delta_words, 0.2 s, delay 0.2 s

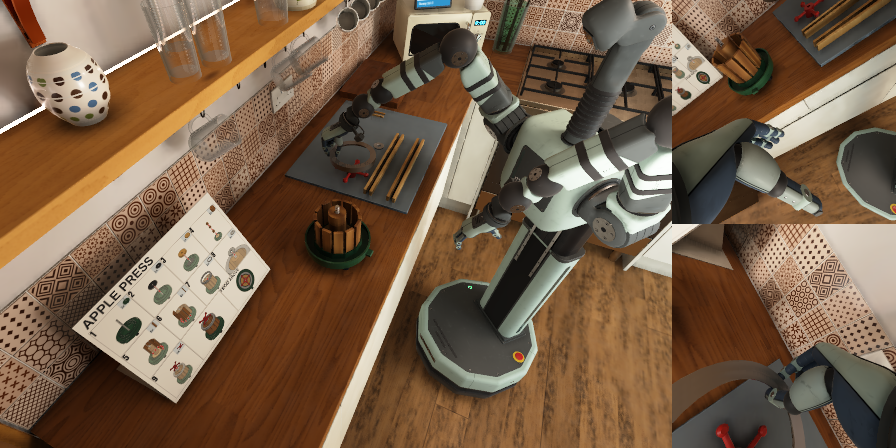R -21 775 997, 0 100 1, -99 0 14, 4, tips 13 26 104, 13 49 105, 6 38 53, -9 36 47. L 375 781 636, 39 92 8, 91 -37 -17, 81, tips 13 10 103, 18 -89 104, 3 -89 105, -11 -90 102. Base. Camera 941, -1 75 66, 100 1 0

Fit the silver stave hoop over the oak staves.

R left 12 up 29 near 104 ccw 15 close 4t501509497i501491497m500500500r500500500 L right 0 tipaway 0 B500500500
